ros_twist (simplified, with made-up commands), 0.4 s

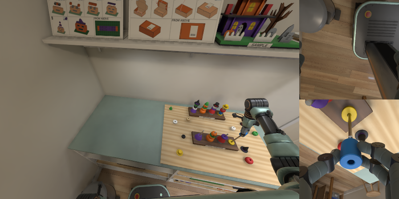R 401 -638 991, -24 -19 -95, 62 -79 0, 20, tips 0 -18 145, 12 19 146, -12 18 146. L 124 249 806, 0 0 -100, -1 -100 0, 126, tips 0 75 145, 12 -74 147, -12 -74 147. Base. Camera 132 -6 1614, 70 -4 -71, -5 -100 0

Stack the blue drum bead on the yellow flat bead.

right_twist: {linear: {x: 0.000, y: -0.001, z: -0.029}, angular: {x: 0.00, y: 0.00, z: 0.00}}
right_gripper: {position: 0.004}
right_thumb: {thumb_x: 0.000, thumb_y: 0.000, thumb_z: 0.000}
right_index: {index_x: 0.000, index_y: 0.000, index_z: 0.000}
right_middle: {middle_x: 0.000, middle_y: 0.000, middle_z: 0.000}
left_twist: {linear: {x: 0.000, y: 0.000, z: 0.000}, angular: {x: 0.00, y: 0.00, z: 0.00}}
left_gripper: {position: 0.126}
left_thumb: {thumb_x: 0.000, thumb_y: 0.000, thumb_z: 0.000}
left_index: {index_x: 0.000, index_y: 0.000, index_z: 0.000}
left_middle: {middle_x: 0.000, middle_y: 0.000, middle_z: 0.000}
cmd_vel: {linear: {x: 0.000, y: 0.000}, angular: {z: 0.000}}
